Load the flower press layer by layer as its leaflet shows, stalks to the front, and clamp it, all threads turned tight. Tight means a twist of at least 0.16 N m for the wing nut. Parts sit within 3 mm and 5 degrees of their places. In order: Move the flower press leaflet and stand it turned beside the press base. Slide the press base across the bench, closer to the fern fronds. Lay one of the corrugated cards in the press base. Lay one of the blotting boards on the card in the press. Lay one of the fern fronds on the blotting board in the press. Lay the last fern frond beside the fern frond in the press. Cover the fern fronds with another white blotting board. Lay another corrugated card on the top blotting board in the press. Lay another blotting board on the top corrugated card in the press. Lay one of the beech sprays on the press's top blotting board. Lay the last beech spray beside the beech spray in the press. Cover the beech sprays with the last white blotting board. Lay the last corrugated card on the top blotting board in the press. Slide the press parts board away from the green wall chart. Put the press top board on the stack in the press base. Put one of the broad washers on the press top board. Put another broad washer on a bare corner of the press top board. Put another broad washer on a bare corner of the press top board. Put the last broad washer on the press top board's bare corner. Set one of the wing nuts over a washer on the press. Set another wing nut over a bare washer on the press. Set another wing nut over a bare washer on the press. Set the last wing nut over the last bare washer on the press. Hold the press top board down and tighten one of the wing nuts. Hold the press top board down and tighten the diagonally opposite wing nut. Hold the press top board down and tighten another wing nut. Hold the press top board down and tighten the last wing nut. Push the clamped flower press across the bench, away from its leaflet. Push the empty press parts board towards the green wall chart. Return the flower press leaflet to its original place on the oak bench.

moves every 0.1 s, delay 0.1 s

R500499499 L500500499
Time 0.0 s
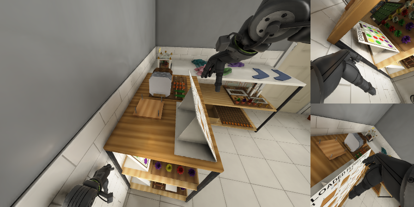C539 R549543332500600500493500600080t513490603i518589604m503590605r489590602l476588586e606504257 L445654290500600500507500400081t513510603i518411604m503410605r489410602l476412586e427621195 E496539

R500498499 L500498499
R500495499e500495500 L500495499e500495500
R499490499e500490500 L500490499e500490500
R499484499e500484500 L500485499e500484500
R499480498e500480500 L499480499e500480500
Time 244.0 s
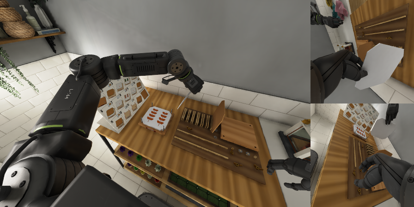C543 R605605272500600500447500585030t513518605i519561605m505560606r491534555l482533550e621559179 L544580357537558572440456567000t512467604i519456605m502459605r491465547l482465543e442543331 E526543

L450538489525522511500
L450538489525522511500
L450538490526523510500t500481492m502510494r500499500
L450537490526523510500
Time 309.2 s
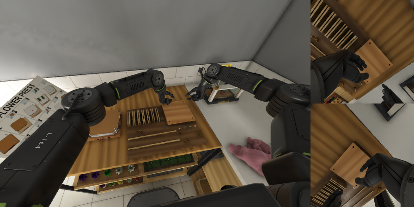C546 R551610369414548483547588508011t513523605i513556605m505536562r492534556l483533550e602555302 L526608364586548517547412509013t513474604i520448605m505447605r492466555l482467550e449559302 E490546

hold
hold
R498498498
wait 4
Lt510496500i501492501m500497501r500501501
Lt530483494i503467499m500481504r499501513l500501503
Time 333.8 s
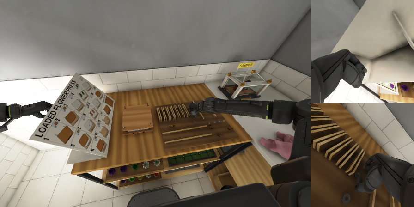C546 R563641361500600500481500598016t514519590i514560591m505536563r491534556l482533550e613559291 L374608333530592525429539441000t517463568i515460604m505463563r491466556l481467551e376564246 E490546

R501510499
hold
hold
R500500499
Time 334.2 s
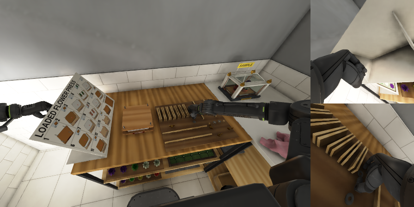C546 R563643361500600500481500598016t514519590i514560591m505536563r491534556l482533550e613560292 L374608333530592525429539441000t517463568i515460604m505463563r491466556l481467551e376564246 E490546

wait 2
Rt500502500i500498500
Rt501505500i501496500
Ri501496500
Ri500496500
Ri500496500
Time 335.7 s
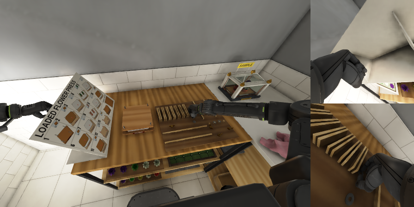C546 R563643361500600500481500598005t515526591i515551592m505536562r491534556l482533550e613560292 L374608333530592525429539441000t517463568i515460604m505463563r491466556l481467551e376564246 E490546

Rt500504499i500497499m500500497l500500498
Rm500500497r500500498l500500498
Rm500500497r500500498
Rr500500498l501501498
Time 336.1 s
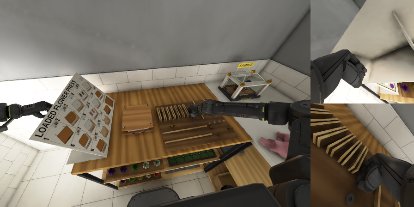C546 R563643361500600500481500598005t515526590i515551591m505536558r492534553l482533547e613560292 L374608333530592525429539441000t517463568i515460604m505463563r491466556l481467551e376564246 E490546

hold
hold
R501499500m500501499r500501499l500501499
R501497500
R501494499
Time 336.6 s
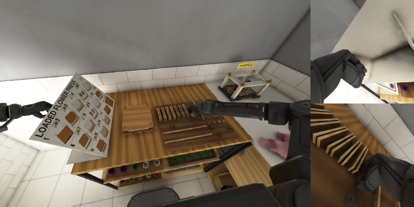C546 R563643361500600500481500598005t515526591i515551592m505537556r492534550l482534545e613560292 L374608333530592525429539441000t517463568i515460604m505463563r491466556l481467551e376564246 E490546

R500491499
R496488499
R491486500500499500500
R483485500500498501500e494493508
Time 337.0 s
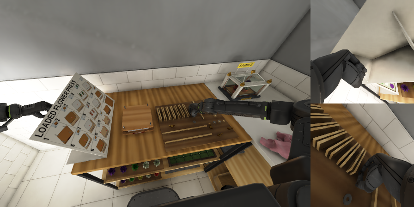C546 R562639361500600500481500598005t515526591i515551592m505537556r492534550l482534545e613558291 L374608333530592525429539441000t517463568i515460604m505463563r491466556l481467551e376564246 E490546

R475485501500497500500
R466486501500496500500
R459487501500495500500
R456487501500495500500i500498499r500501499
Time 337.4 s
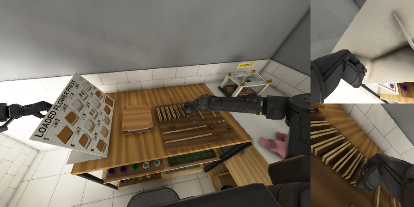C546 R551634362500600500476500597001t515529590i515548591m505537556r492534550l482534545e609556296 L374608333530592525429539441000t517463568i515460604m505463563r491466556l481467551e376564246 E490546

R455488501500495500500t500501500i500498500e477494523
R454488502500494501500t500503501i500497501m500499507r500499505l500498505 Le501497501
R454488502500494501500t500503501i500497501
R454488502500494500500t500504501i501496501r500499505
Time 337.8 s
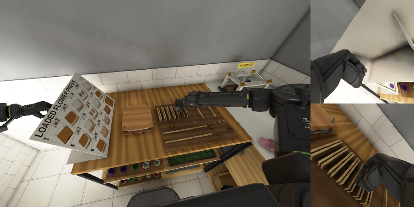C546 R534630363500600500470500595000t515531590i516546591m505536561r492534554l482533549e600554304 L374608333530592525429539441000t517463568i515460604m505463563r491466556l481467551e376564246 E490546

R456489501500495500500t500504500
R469492500t500504500i500497500
Rt500500499i500499499
R497498499t500502498i500496497m500500498r500500499l500501499
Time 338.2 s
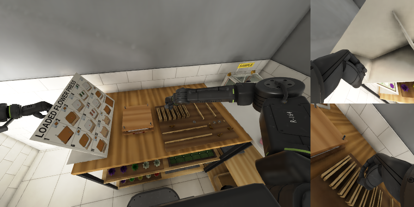C546 R522628363500600500465501594000t515534591i516544592m505536563r492534556l482532550e593554309 L374608333530592525429539441000t517463568i515460604m505463563r491466556l481467551e377564246 E490546

Rr500500498l501500498
Rt500503499
R506501499500502500500t500501500i500500499m500500499
R514503498500504500500t500493502i499508501m500500501r500500501l500500501
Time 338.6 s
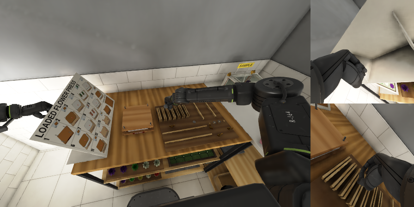C546 R522628363500600500466500594000t514534590i516543591m505536561r492534554l483533548e593554309 L374608333530592525429539441000t517463568i515460604m505463563r491466556l481467551e376564246 E490546

R529505497500508500500t500487501i498515501
R543508496500512500500t499486501i498515500m500500502
R557511495500516500500r500500501l500500501
R565513494500519500500t500496499e530505475
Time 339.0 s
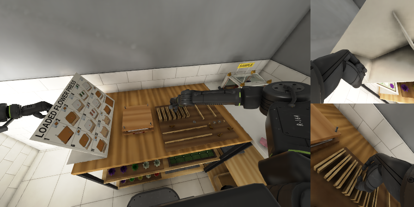C546 R536630362500600500479500598014t514520591i514558591m505536562r492534555l482533549e601556304 L374608333530592525429539441000t517463568i515460604m505463563r491466556l481467551e376564246 E490546

R566514494500519500500e529505473
R562513495501518500500e525503475
R551510496500515500500
R537507496500511499500
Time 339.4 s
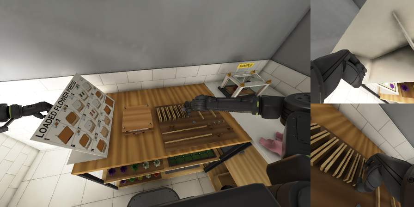C546 R557635361499600500501500600016t514519590i514560591m505536563r492534555l482533550e611558294 L374609333530592525429539441000t517463568i515460604m505463563r491466556l481467551e376564246 E490546

R521504498500506499500
R510502499
R503500499500501500500
R501499499
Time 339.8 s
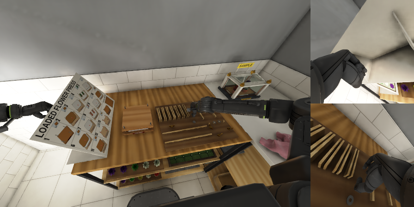C546 R563636360500600500507500600016t514519590i514560591m505536563r492534555l482533550e613558292 L374608333530592525429539441000t517463568i515460604m505463563r491466556l481467551e376564246 E490546

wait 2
R507499496
R516498491
R533498483
R550497475
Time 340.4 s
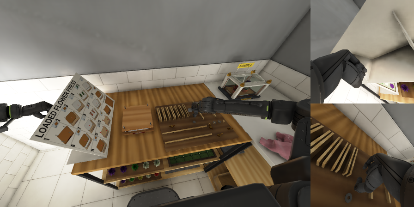C546 R566636358500600500507500600016t514519590i514560591m505536563r492534555l482533550e617558287 L374609333530592525429539441000t517463568i515460604m505463563r491466556l481467551e376564246 E490546

R562496469
R566496466
R557497471500501500500
R543498478
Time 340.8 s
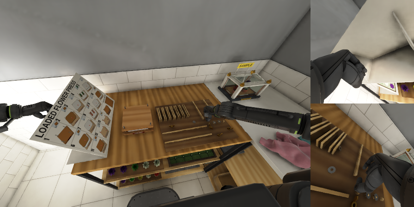C546 R587635348500600500507500600016t514519590i514560591m505536563r492534555l482533550e626558267 L374608333530592525429539441000t517463568i515460604m505463563r491466556l481467551e376564247 E490546

R525499487
hold
R504499498
hold
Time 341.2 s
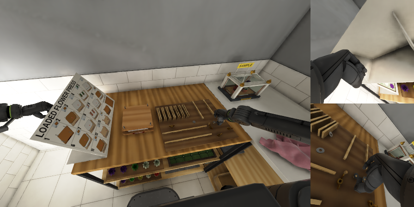C546 R596635344500600500508500600016t514519590i514560591m505536563r492534555l482533550e628558261 L374608333530592525429539441000t517463568i515460604m505463563r491466556l481467551e376564247 E490546

hold
R501506501
R502513502500499499500
R502517502
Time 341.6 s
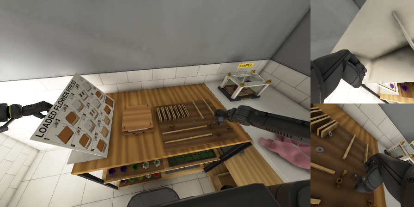C546 R597636344500600500508500600016t514519590i514560591m505536563r492534555l482533550e628558263 L374608333530592525429539441000t517463568i515460604m505463563r491466556l481467551e376564247 E490546

R501515501
R501512500
R500509499
hold
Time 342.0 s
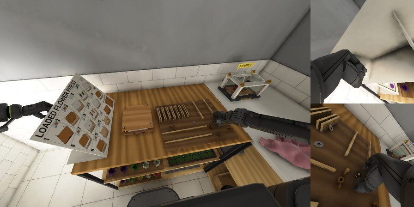C546 R597641345501600500507500600016t514519590i514560591m505536563r492534555l482533550e627558265 L374608333530592525429539441000t517463568i515460604m505463563r491466556l481467551e376564246 E490546

R500502499
hold
hold
Rt500505500i500495500
hold
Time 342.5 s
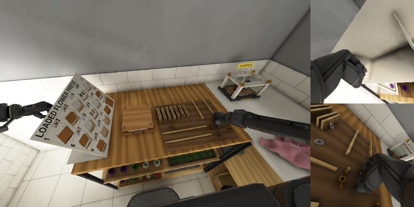C546 R597642345501600500507500600016t514519590i514559591m505536563r492534555l482533550e627559265 L374608333530592525429539441000t517463568i515460604m505463563r491466556l481467551e376564247 E490546

hold
Ri500495500
Rt500501500
Rt500497500i501495500
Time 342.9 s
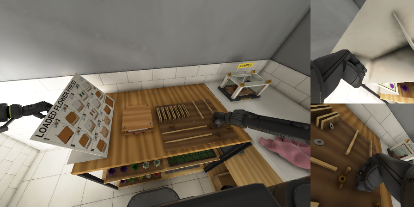C546 R597642345501600500507500600008t514524591i515553592m505536563r492534555l482533550e627558265 L374608333530592525429539441000t517463568i515460604m505463563r491466556l481467551e376564247 E490546

Ri501495500
Ri501495500
Ri500495500
Rt500501500i500499500
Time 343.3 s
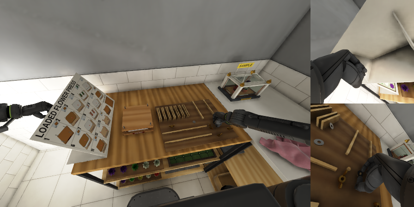C546 R597642345501600500507500600008t514521590i515548592m505536563r492534555l482533550e627558265 L374608333530592525429539441000t517463568i515460604m505463563r491466556l481467551e376564247 E490546

Rt500504499i500498498m500500498r500500499l500500499
Rm500500497r500500497l500500498
Rt501504499i501496498
Rm500500497l501500498
Rt500502499i501496499m500500497r500500498l501501498
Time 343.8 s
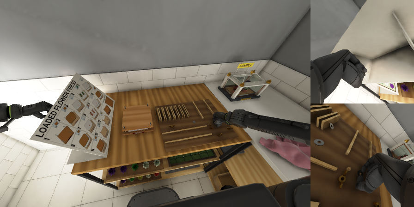C546 R597642345501600500507500600006t514524591i515549592m505536560r492534553l482533548e627558266 L374608333530592525429539441000t517463568i515460604m505463563r491466556l481467551e376564247 E490546

Rr500500498
hold
Rm500501498r500501498l500501499
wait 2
R501500499
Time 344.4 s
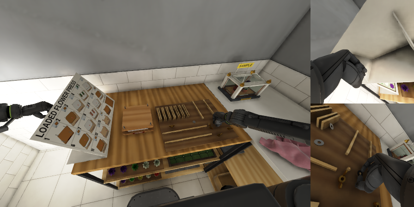C546 R597642345501600500507500600006t515524591i516549592m505537556r492535550l482534545e627558266 L374608333530592525429539441000t517463568i515460604m505463563r491466556l481467551e376564247 E490546

R501498499
R500495500
R499492500
R496489500
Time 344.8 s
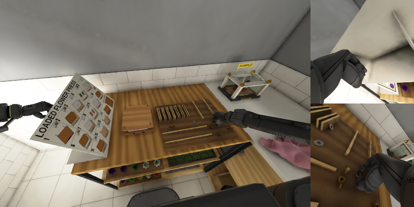C546 R597640345501600500507500600006t514524591i516549592m505537555r492535550l482534545e627558265 L374608333530592525429539441000t517463568i515460604m505463563r491466556l481467551e376564247 E490546

R491487500
R483486501500498500500
R475487503
R466489504500497501500
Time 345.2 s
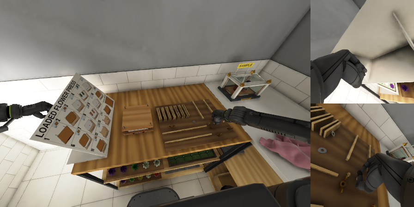C546 R592636346501600500505500600006t514524591i516549592m505537555r492535550l482534545e627558266 L374608333530592525429539441000t517463568i515460604m505463563r491466556l481467551e376564247 E490546

R459490506500496501500
R455491506500496500500e491497529
R454492506500496500500
R454492506500495500500
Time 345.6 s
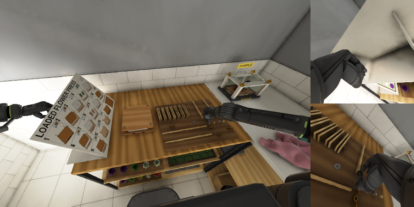C546 R576633348501600500501500600006t514524591i516549592m505537555r492535550l482534545e624557275 L374608333530592525429539441000t517463568i515460604m505463563r491466556l481467551e376564247 E490546

R454492506500495500500
R453492506500496500500
R453492506500496501500
R454492506500496501500e477496534
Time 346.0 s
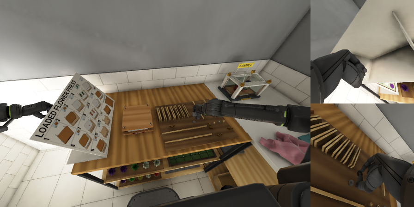C546 R559630351501600500495500600006t514524591i516548592m505537555r492535550l482534545e617557286 L374608333530592525429539441000t517463568i515460604m505463563r491466556l481467551e376564246 E490546

R454492506500495501500e475495533
R454492507501496500500e473494533
R454492506501496500500
R454492506500496500500
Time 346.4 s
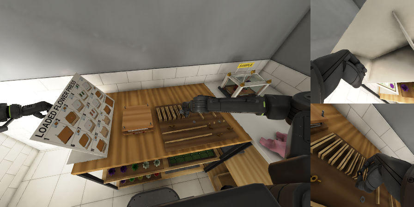C546 R543627353501600500490500600006t514524591i516548592m505537555r492535550l482534545e608555298 L374608333530592525429539441000t517463568i515460604m505463563r491466556l481467551e376564246 E490546

R453492506500495501500
R453493506500495501500
R454494506500496500500
R454496506500496500500e462499525
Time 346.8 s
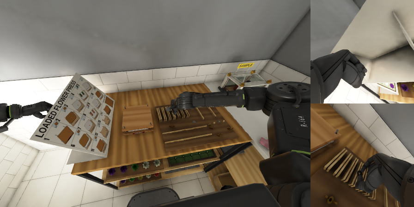C546 R526625356501600500485500599006t514524591i516548592m505537555r492535550l482534545e596555307 L374608333530592525429539441000t517463568i515460604m505463563r491466556l481467551e376564246 E490546

R454498506501496500500e461500522
R454499506501496501500e461501520
R454500506501496501500e460501518
R454500506500496501500e458503516
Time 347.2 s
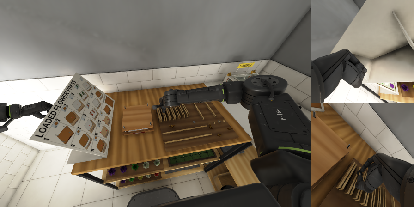C546 R509625358500600500480500598006t514524591i516548592m505537555r492535550l482534545e582555315 L374608333530592525429539441000t517463568i515460604m505463563r491466556l481467551e376564246 E490546

R454500506500495500500
R454500506500495500500
R453500506501496501500
R454500506501496501500
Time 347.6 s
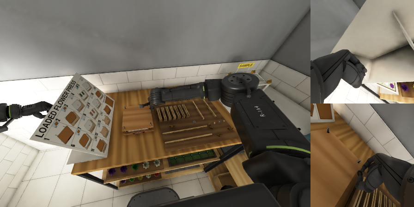C546 R491625361501600499474501597006t514524591i516548592m505537555r492535550l482534545e567556319 L374608333530592525429539441000t517463568i515460604m505463563r491466556l481467551e376564246 E490546

R454500506501496501500e456504505
R454500507501496500500
R454500507501496500500
R454500506501496501500
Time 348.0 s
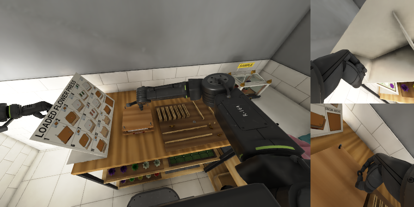C546 R474625363501600500470501595006t514524591i516548592m505537555r492535550l482534545e551558320 L374608333530592525429539441000t517463568i515460604m505463563r491466556l481467551e376563246 E490546

R455500506501495501500
R458500506501496501500
R462501506501496501500
R469502504
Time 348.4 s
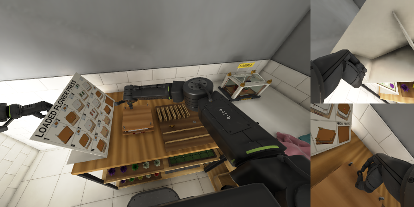C546 R458626365501600499465501594006t514524591i516548592m505537555r492535550l482534545e536562318 L375608333530592525429539441000t517463568i515460604m505463563r491466556l481467551e377563246 E490546

R477502503501498501500i500495497
R487502502e483513493
R495502501501499500500e491513495
hold
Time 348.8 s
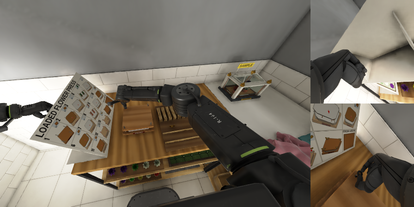C546 R452627367500600500463500593006t515524591i515548592m505537555r492535550l482534545e529566316 L375608333530592525429539441000t517463568i515460604m505463563r491466556l481467551e377563246 E490546

R501500499
hold
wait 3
R503499499
hold
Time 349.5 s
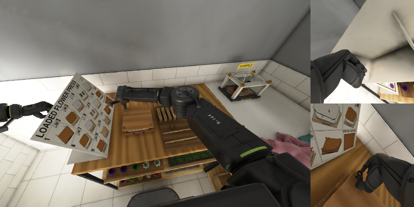C546 R452628367500600500463500593006t515524591i515548592m505537555r492535550l482534545e529567315 L375609333530592525429539441000t517463568i515460604m505463563r491466556l481467551e377564246 E490546

hold
hold
R502499498
R503499498e499506500
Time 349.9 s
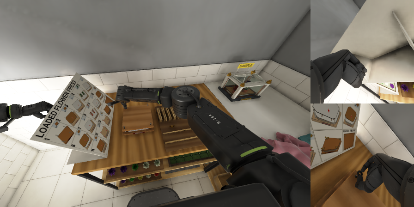C546 R452628367500600500463500593006t515524591i515548592m505537555r492535550l482534545e530567316 L375609333530592525429539441000t517463568i515460604m505463563r491466556l481467551e377564246 E490546

R503500499e500508499
R502502499e499510498
R502503499e498508498
R501503499e497509497
